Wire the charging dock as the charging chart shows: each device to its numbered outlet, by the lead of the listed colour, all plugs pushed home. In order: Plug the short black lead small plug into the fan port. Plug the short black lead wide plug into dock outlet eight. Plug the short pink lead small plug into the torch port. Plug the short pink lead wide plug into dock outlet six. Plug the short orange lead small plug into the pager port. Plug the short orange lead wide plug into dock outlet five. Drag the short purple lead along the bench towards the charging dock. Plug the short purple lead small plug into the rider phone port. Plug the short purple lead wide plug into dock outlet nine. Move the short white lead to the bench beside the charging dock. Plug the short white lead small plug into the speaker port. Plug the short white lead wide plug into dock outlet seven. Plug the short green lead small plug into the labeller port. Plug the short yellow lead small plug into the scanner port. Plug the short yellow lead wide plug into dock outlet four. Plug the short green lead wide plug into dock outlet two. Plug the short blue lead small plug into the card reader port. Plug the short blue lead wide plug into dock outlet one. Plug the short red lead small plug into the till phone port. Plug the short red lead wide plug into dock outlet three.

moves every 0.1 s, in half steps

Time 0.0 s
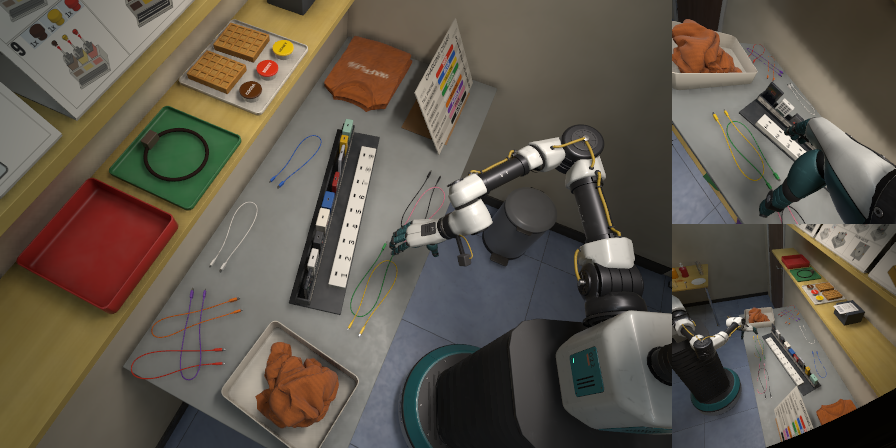C563 R561775370500600500400500508096t515488623i521606624m504606625r487607622l472604602e651710409

R497498495
R497492495
R497478495e505508502
R498460496e508506502
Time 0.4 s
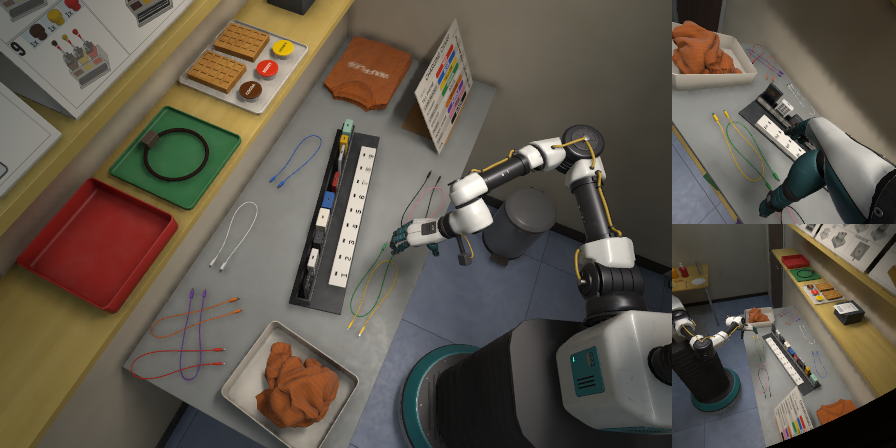C563 R561773370500600500400500508096t515488623i521606624m504606625r487607622l472604602e651710409

R498452496e508504502
R498462496e504498503
R497480495
hold
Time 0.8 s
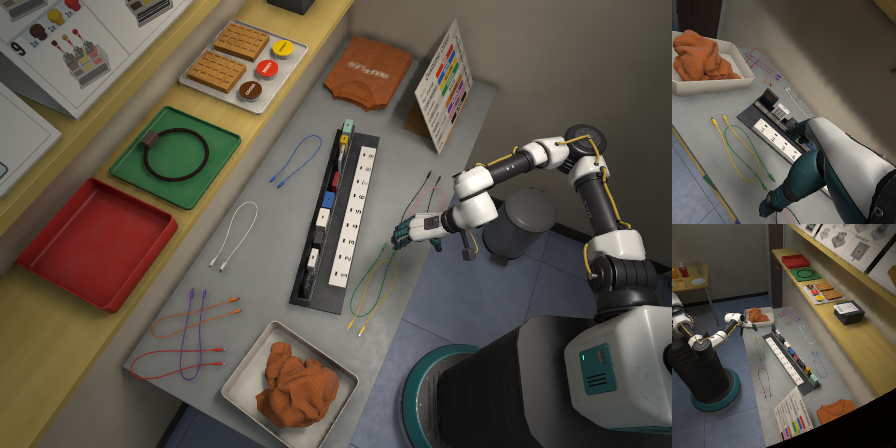C563 R561766370500600500400500508096t515488623i521606624m504606625r487607622l472604602e652710410

hold
hold
hold
hold
hold
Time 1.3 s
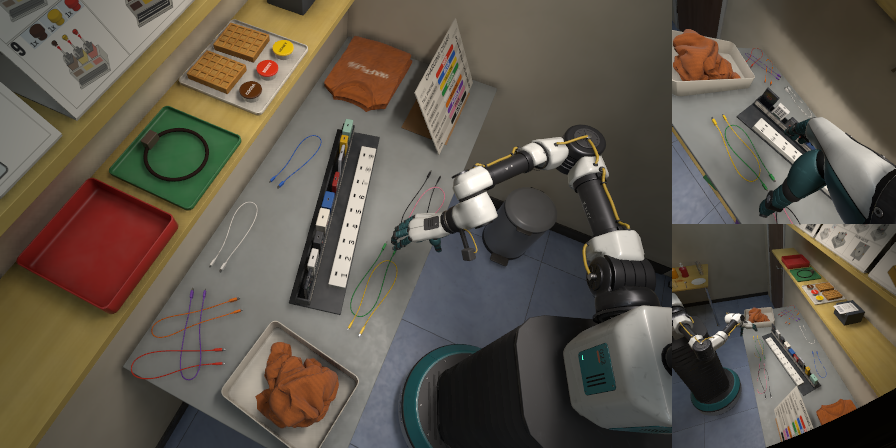C563 R561767370500600500400500508096t515488623i521606624m504606625r487607622l472604602e652711410

R498496492498500501500
R497496486494502501500
R498496476488504500500
R498494462479506500500
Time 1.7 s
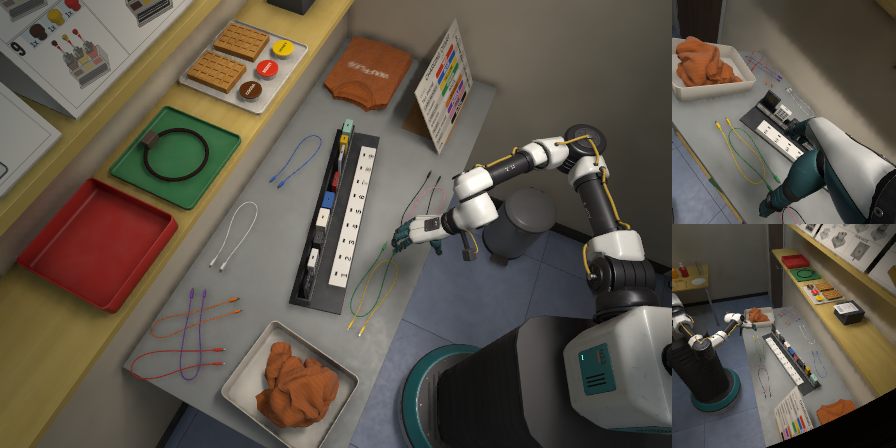C563 R561766367500600494400500510096t515488623i521606624m504606625r487607622l472604602e652710410

R498492455473506501500
R500490445469508501500
R500486436463512499500
R499478428453514498500
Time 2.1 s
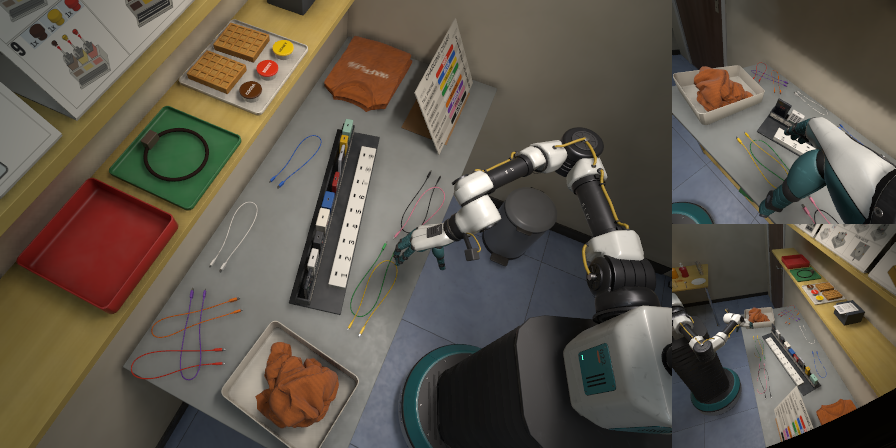C563 R562764355498596471401503516096t515488623i521606624m504606625r487607622l472604602e653713410

R500472425448516496500
R502466419443518495500
R502458415434522492500
R503448417428524489500
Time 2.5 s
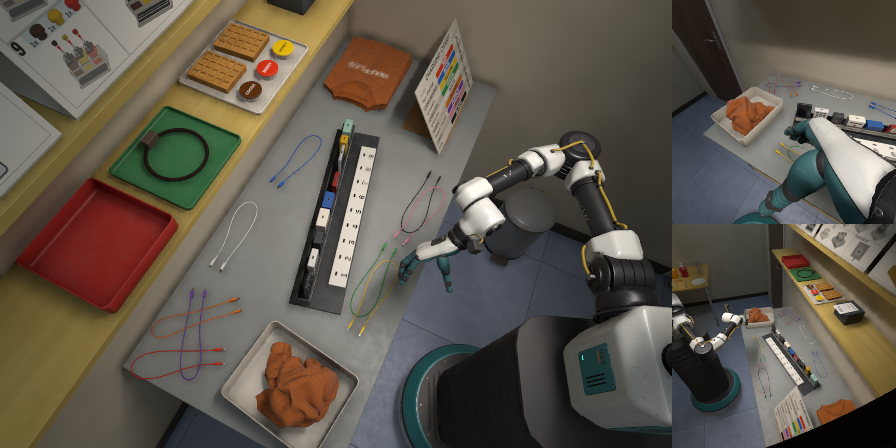C563 R563757339496576436405516525096t515488623i521606624m504606625r487607622l472604602e653716409

R500438420423526485500e500508500
R497426424419528480500e504526498
R495428432413530474500e504538498
R489412447409532470500e504524498
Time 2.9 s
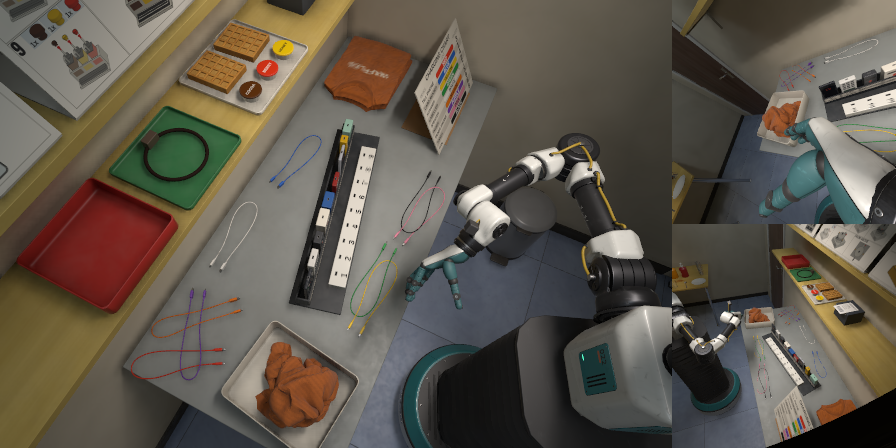C563 R563741324487531406415545526096t515488623i521606624m504606625r487607622l472604602e653718409

R484408458404534466500e507528496
R479408475401534460500e507532496
R476410490396534454500e506536494
R469416510393534449500e508536493
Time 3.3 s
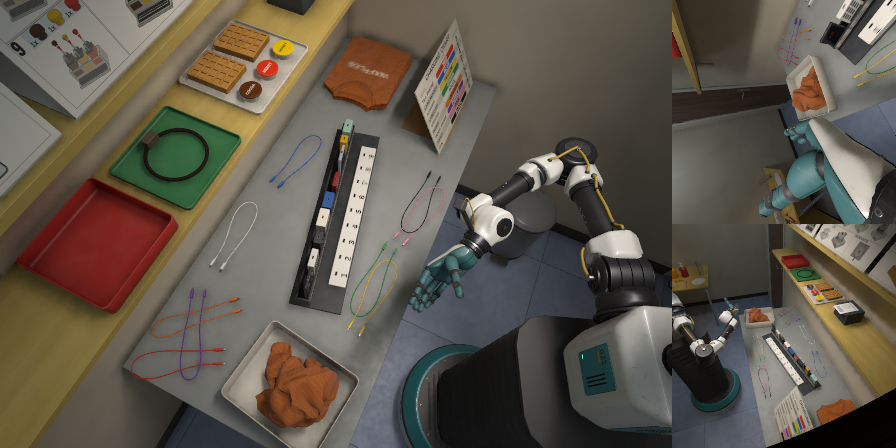C563 R558721321464472411437577501096t515488623i521606624m504606625r487607622l472604602e654722409

R464426526391534446500e508536493
R459442543389532442500e511538492
R455462556387532439500
R454480566385532435500
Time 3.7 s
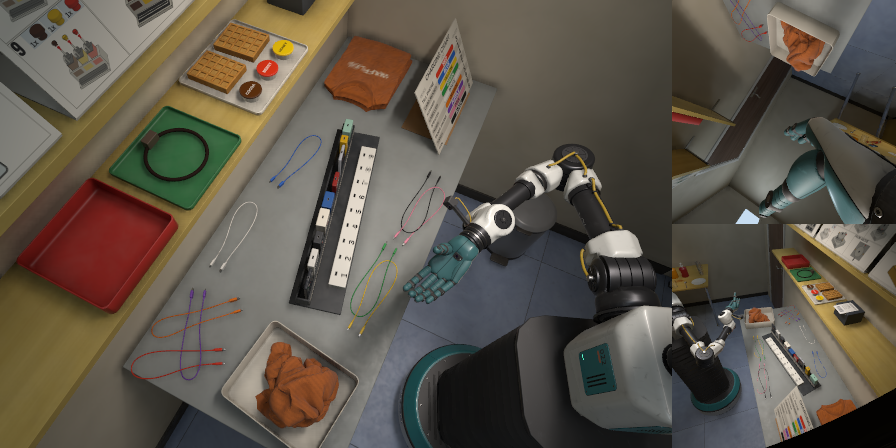C563 R549709333429442459465579449096t515488623i521606624m504606625r487607622l472604602e655727408

R456502570385532435500
R459522572384530433500
R465542569387530434500
R470558562389530435500
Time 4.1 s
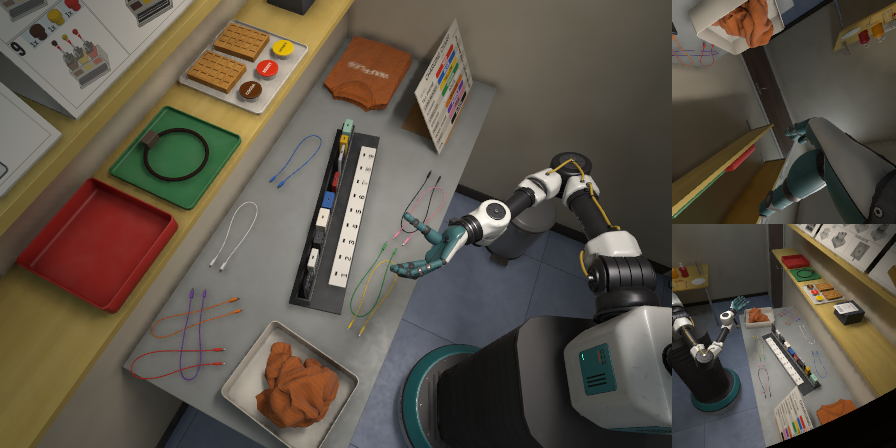C563 R541716351405472514477532408096t515488623i521606624m504606625r487607622l472604602e657733406

R477570554394530435500
R484576545398530437500
R490580535403530439500
R494578526409530442500
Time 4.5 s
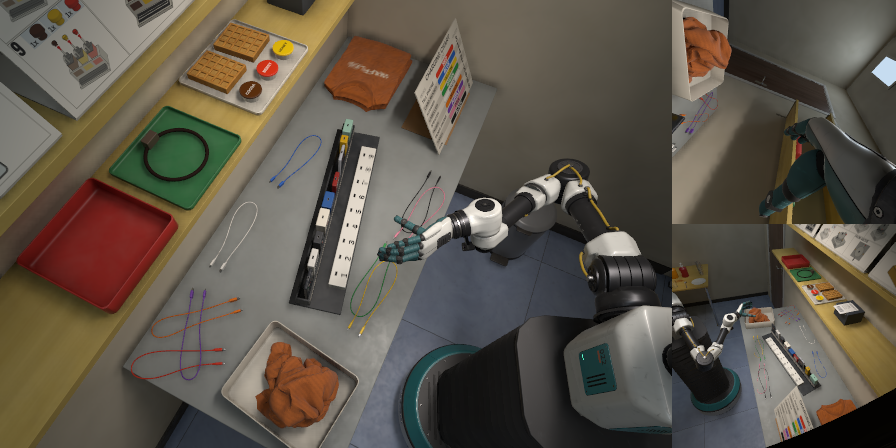C563 R539734361411532533460479411096t515488623i521606624m504606625r487607622l472604602e658738405

R498576517415528444500
R502570508421526447500
R503562501425524450500
R503552494430524451500
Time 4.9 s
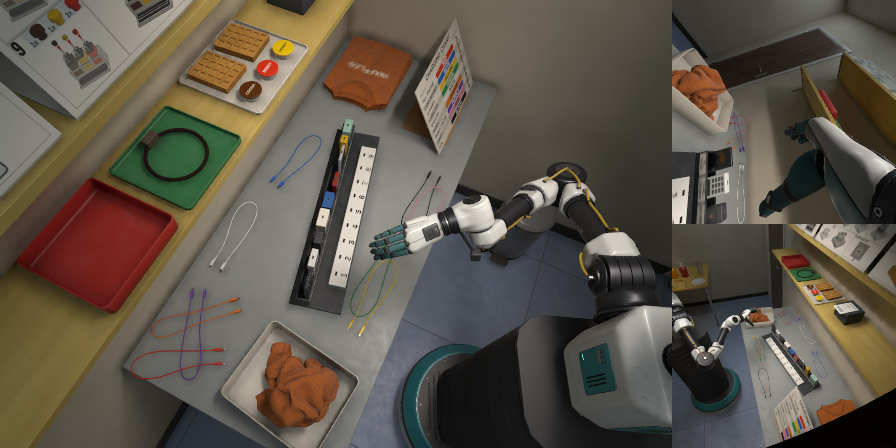C563 R540750363436575517434457439096t515488623i521606624m504606625r487607622l472604602e657740404

R504544486435520456500
R506538481438518456500
R506530478444516460500
R508522473447514461500
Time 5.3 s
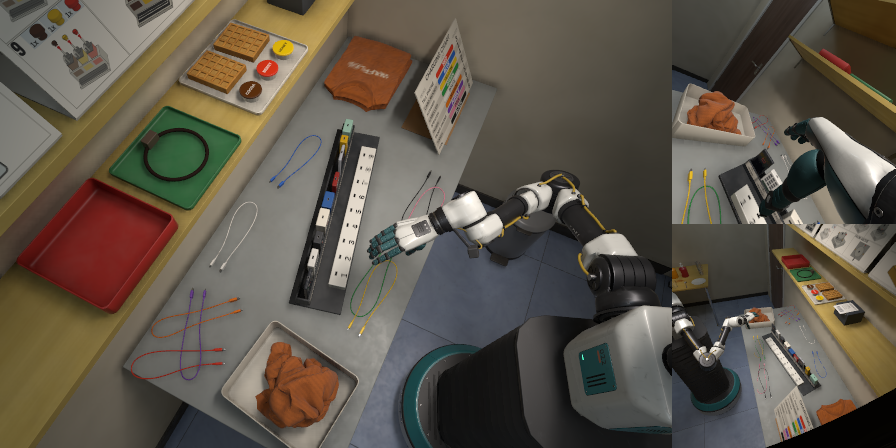C563 R543758358461591487415459467096t515488623i521606624m504606625r487607622l472604602e654746401

R509516470450510463500
R509510470454510466500
R511506469457508467500
R511502467460506469500
